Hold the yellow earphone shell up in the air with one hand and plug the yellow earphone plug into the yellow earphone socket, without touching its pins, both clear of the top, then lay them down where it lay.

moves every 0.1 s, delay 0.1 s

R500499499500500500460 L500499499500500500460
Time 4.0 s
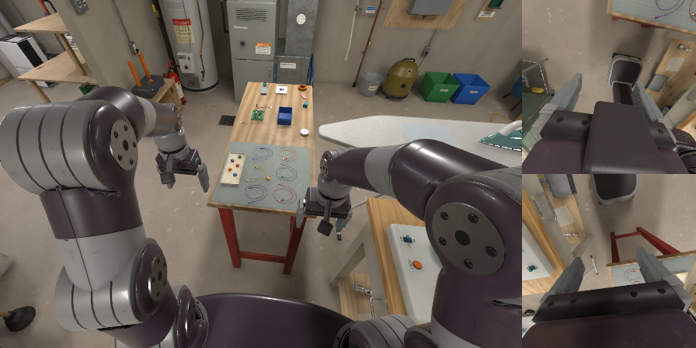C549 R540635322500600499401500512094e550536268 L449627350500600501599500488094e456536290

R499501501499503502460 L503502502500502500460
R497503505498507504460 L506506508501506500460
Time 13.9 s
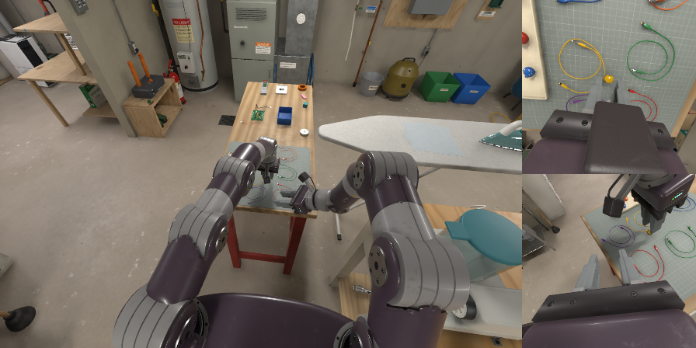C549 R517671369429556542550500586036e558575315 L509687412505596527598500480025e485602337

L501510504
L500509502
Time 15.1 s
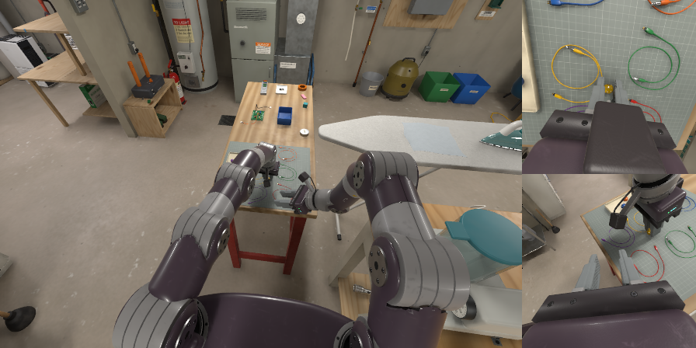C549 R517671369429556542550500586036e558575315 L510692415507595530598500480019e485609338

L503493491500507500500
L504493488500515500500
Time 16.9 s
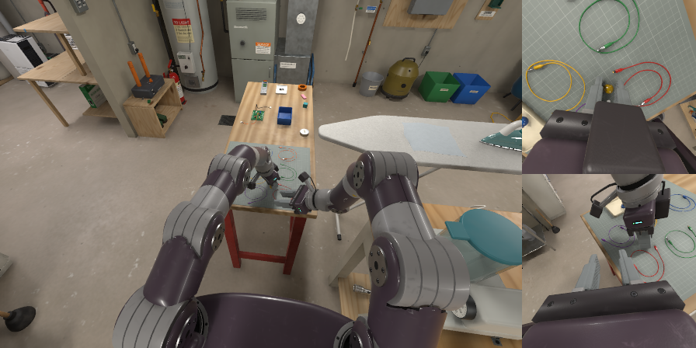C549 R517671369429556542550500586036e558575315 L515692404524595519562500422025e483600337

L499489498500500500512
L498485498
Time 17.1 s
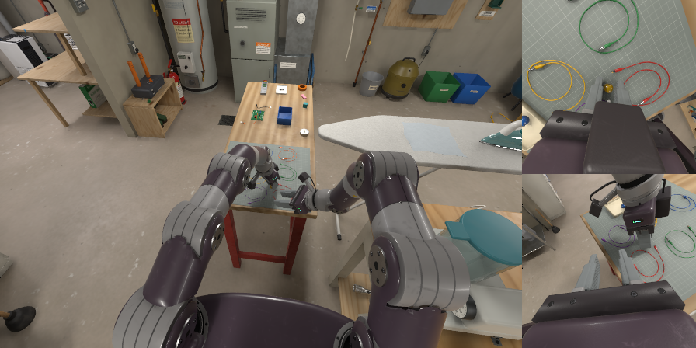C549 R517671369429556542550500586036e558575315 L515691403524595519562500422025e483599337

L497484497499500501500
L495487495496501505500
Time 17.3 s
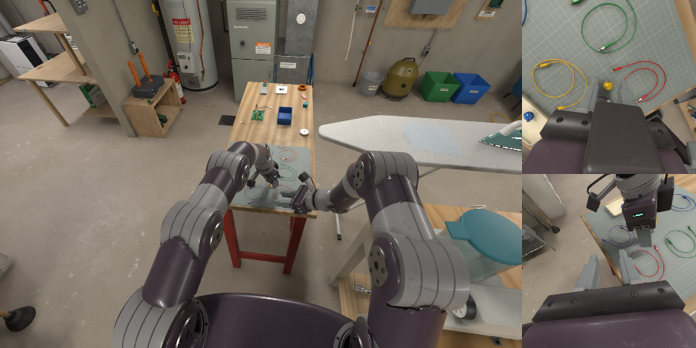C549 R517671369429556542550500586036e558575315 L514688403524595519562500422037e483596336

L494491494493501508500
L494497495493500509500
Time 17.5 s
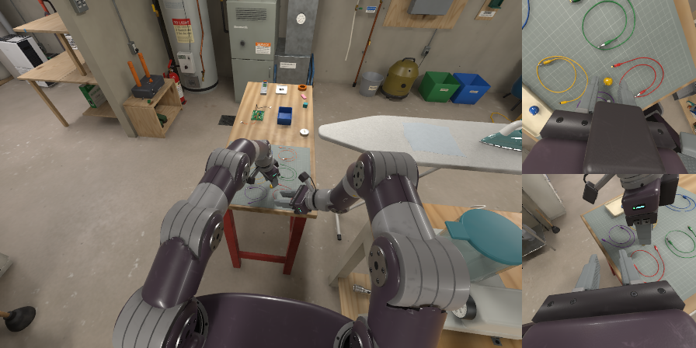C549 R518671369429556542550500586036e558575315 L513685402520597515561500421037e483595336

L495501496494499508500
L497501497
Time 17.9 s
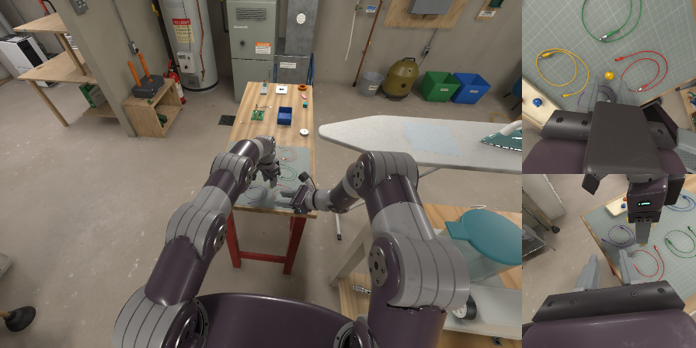C549 R517671368429556542550500586036e558575314 L511685401511599509562500422037e485599337

hold
hold
L499504498500502501488
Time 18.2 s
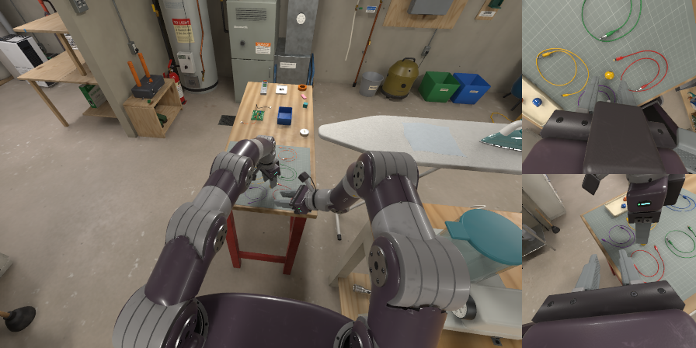C549 R517671369429556542550500586036e558575315 L511685401511599509562500422037e485598337

L499509498500503501500
L500512498500502500500
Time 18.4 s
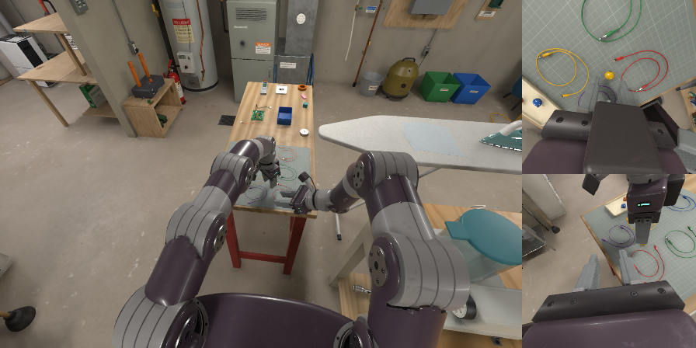C549 R517671369429556542550500586036e558575315 L511686401511599508561500421025e485599337

L500513498
L499512498
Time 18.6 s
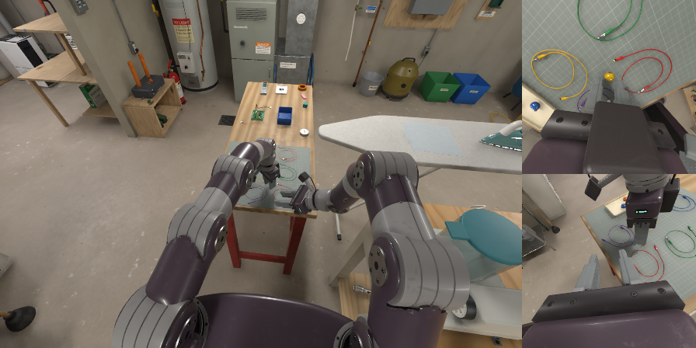C549 R517671369429556542550500586036e558575315 L511689401511599508560500420025e485602337

L499510498
hold
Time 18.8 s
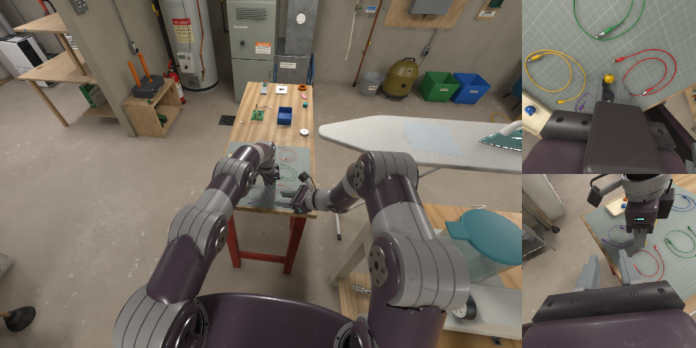C549 R517671369429556542550500586036e558575315 L511692401511599508560500420025e485604337

L500501499
hold
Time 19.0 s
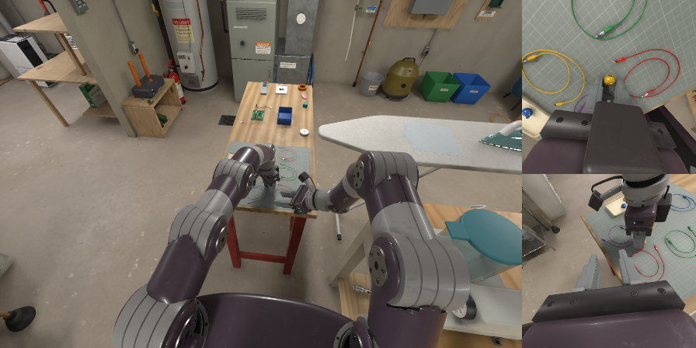C549 R517671369429556542550500586036e558575315 L511693401511599508560500420025e485605338

L500499499500500500476
hold
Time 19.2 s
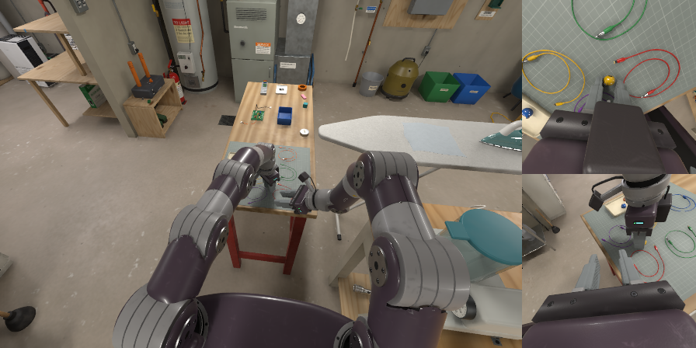C549 R517671369429556542550500586036e558575315 L511693401511599508560500420025e485605338

hold
hold
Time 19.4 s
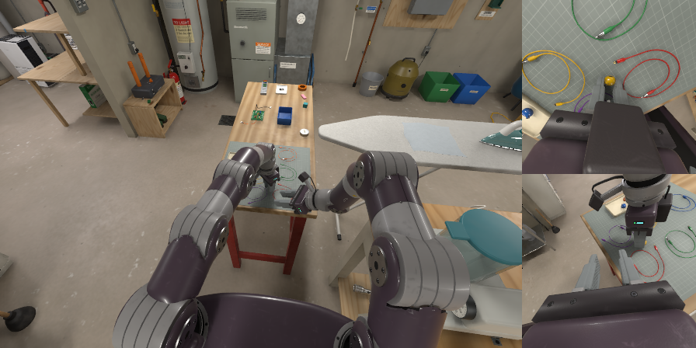C549 R517671369429556542550500586036e558575315 L511693401511599508560500420019e485605338

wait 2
L496489498
R499500500 L491478498501502500500
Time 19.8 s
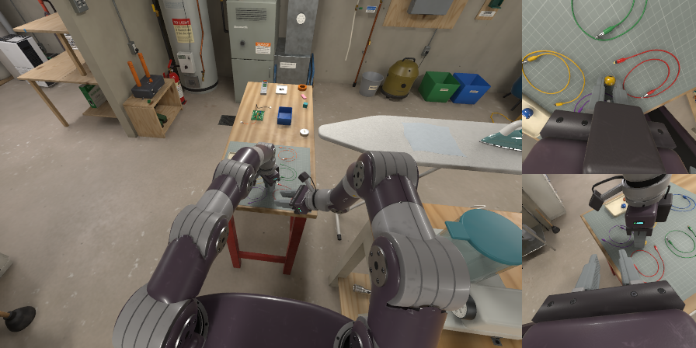C549 R517671369429556542550500586036e558575315 L511693401511599508560500420019e485605338

R493501507501500501500 L479472498502510501500
R486503516501500502500 L466472498502519502500
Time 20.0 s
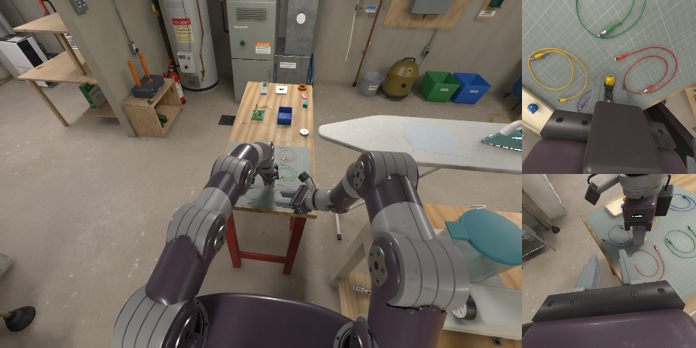C549 R517671369428556542550500586036e557575315 L510689401511599509559501419019e484600337

R478506526502500503500 L457476499503527502500
R473508533503501504500 L452482499505532503500
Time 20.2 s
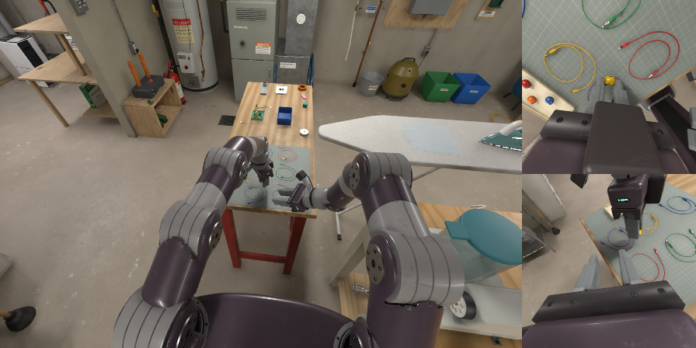C549 R514672372428555542550500587036e556578317 L503683401511599509547503412019e480592337

R470509537503501504500 L453488500506535502500
R470509537503500504500 L455491500507536501500
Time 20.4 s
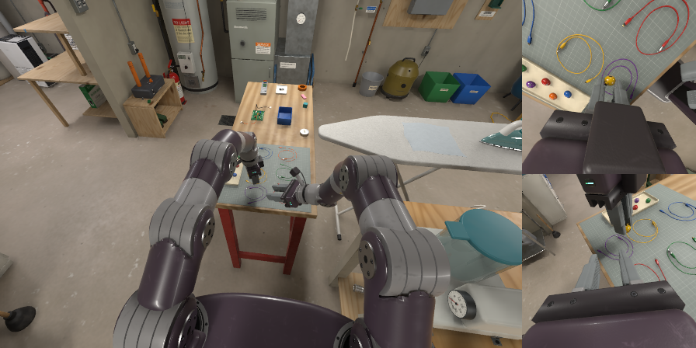C549 R509674379426552543550500587036e553584320 L493679400512599511525507403019e474586336

R470509538503501504500 L457494499507535500500
R471509538503501504500 L461495499506533499500
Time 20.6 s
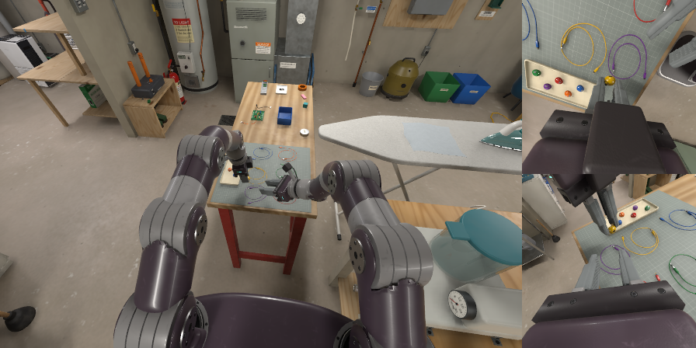C549 R502676388424549543550500587036e549591323 L483677400514598512497513401019e468583336

R471509537503501504500 L469497499505527499500
R472508535503501504500 L478498499504520499500
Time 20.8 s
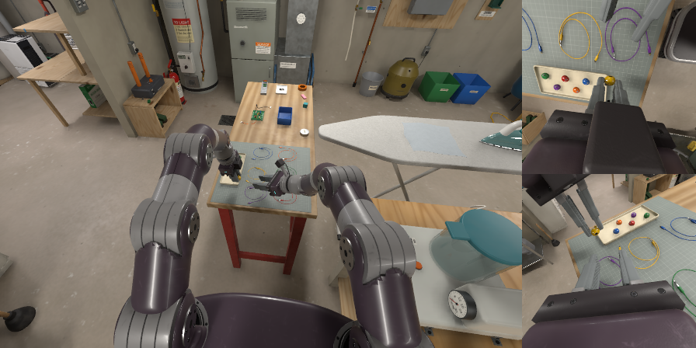C549 R496679396423546544550501587036e546599326 L474677400518598513473517405019e462582335

R478506528503501503500 L489498499502511499500
R485504520503501503500
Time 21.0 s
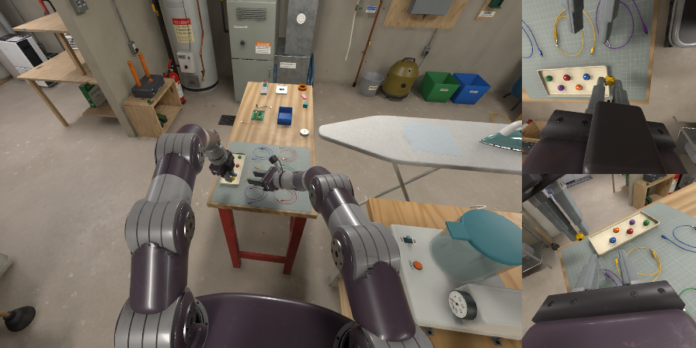C549 R489681404422544544550501587036e543608328 L469677400521597513459521411019e458582335

R493501511
hold
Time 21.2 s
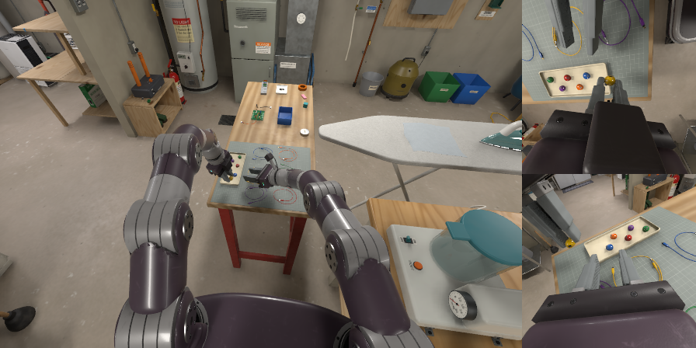C549 R486683409421541545550500587036e541616328 L468676400522597512456521413019e458582335

hold
R500498499500501500500
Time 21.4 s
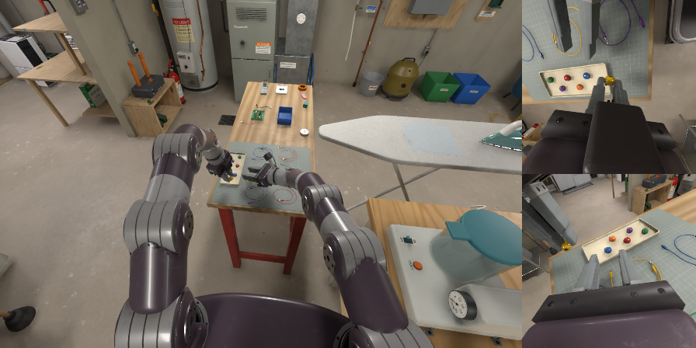C549 R485683410421541546550500587036e541617328 L468676400522597512456521413019e457582335

hold
hold
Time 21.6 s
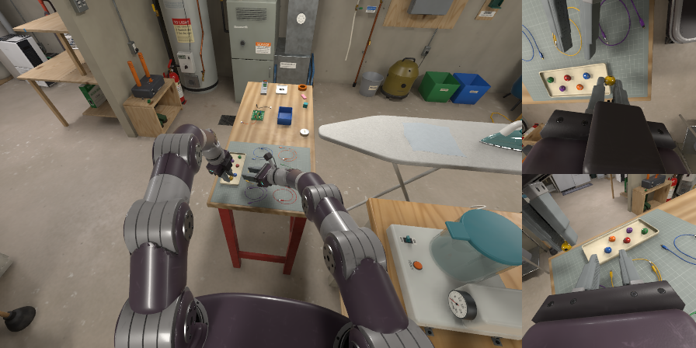C549 R485683410421541546550500586036e541617328 L468676400522597512456521413019e457582335

hold
hold
hold
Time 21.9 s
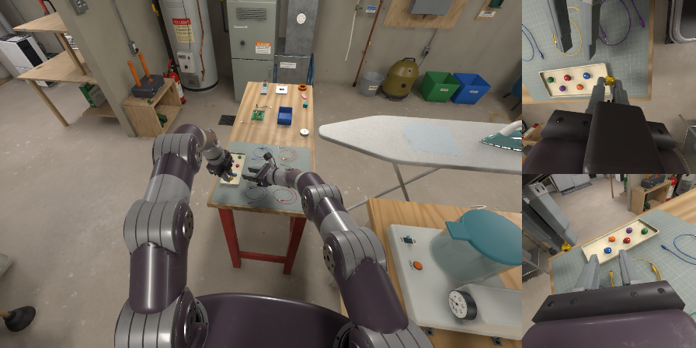C549 R485683410421541546551500586036e541617328 L468676400522597512456521413019e457582335

R502498498 L501499499
hold
hold
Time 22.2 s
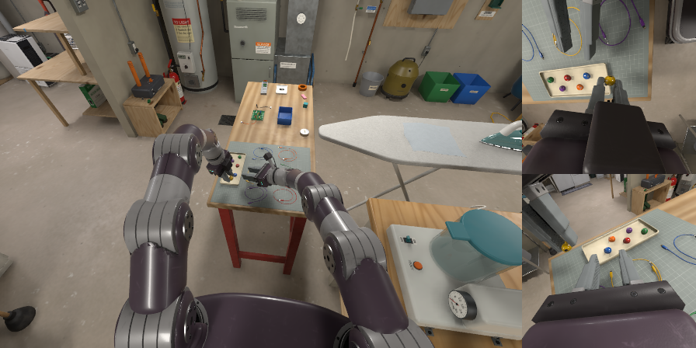C549 R485682410421541546551500586036e541617328 L468676400522597512456521413019e458582335

R501499498
hold
R500499498500500500479
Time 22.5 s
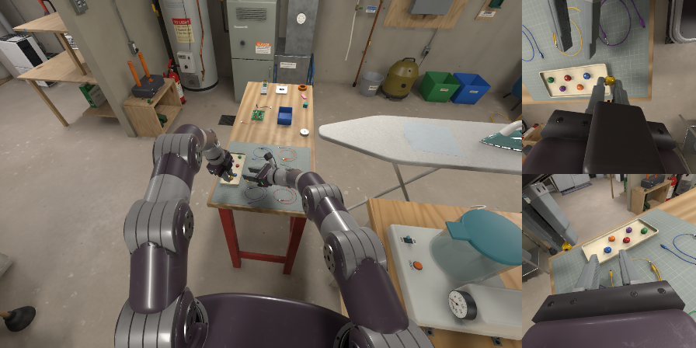C549 R485683410421541546551500586036e541617328 L468676400522597512456521413019e458582335

R500504497500501500500
R500510496
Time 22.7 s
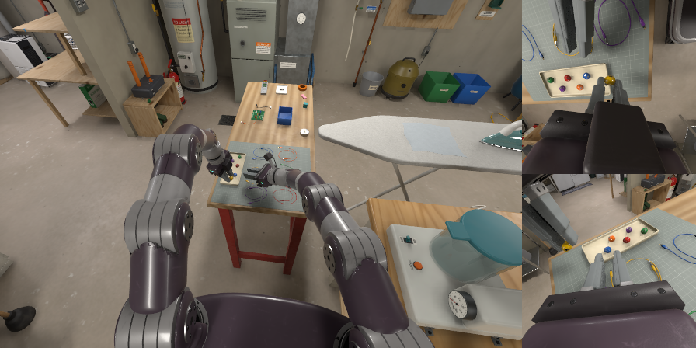C549 R485683410421541546551500586015e541617328 L468676400522597512456521413019e457582335

R500514496500501500500
R501516496
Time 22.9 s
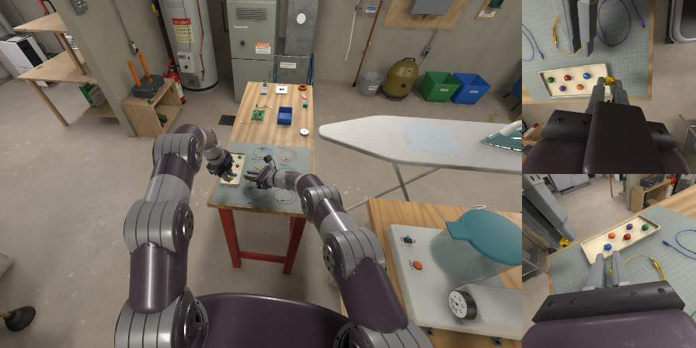C549 R485686409422541547552500586015e541618328 L468676400522597512456521413019e458582335

R501515497
R501512498
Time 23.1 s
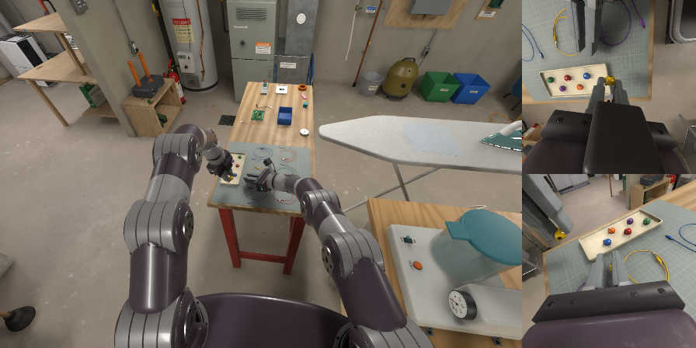C549 R485690409422541547552500586015e540622328 L468676400522597512456521413019e458582335

R501507498
R501501498
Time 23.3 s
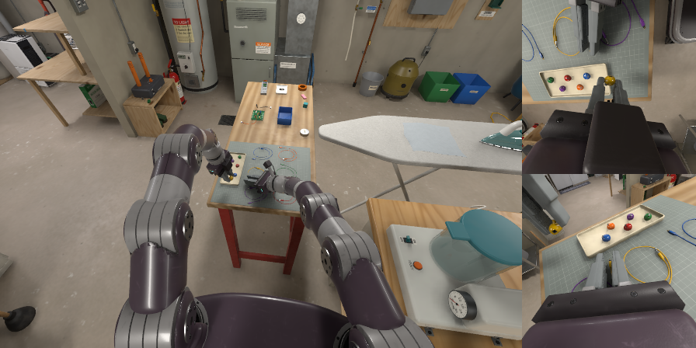C549 R485692408422541547552500586015e540625327 L468676400522597512456521413019e457582335

hold
hold
hold
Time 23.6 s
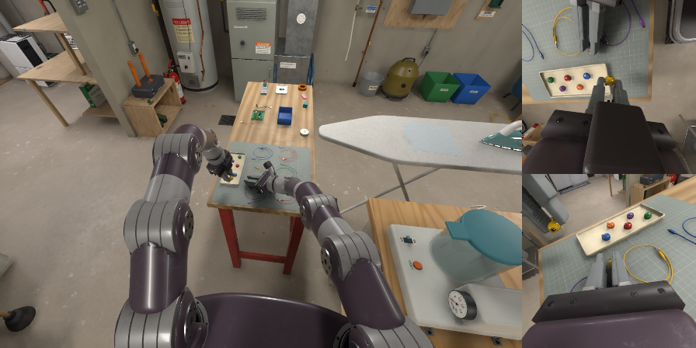C549 R485693409422541547552500585015e540626327 L468676400522597512456521413019e458582335

R501499498501500500485
hold
hold
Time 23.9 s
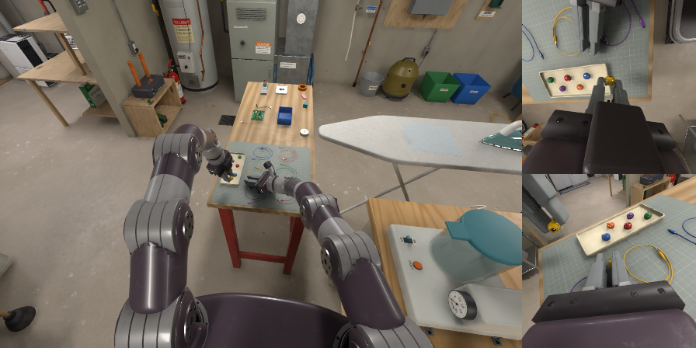C549 R485693408422541547552500585010e540626327 L468676400522597512456521413019e458582335

hold
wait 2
R500492497
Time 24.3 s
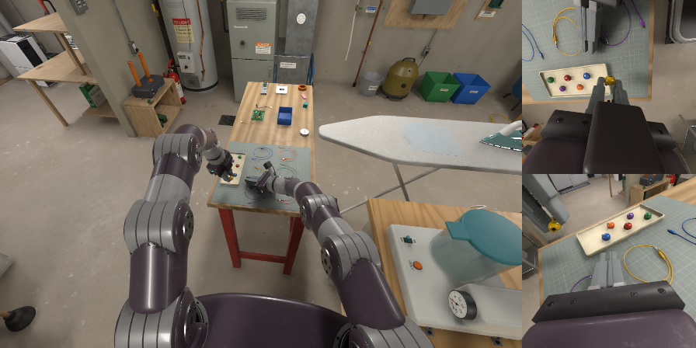C549 R485693409422541548552500585005e541626327 L468676400522597512456521413019e458582335

R500484495501500499500
R498477491503499498500
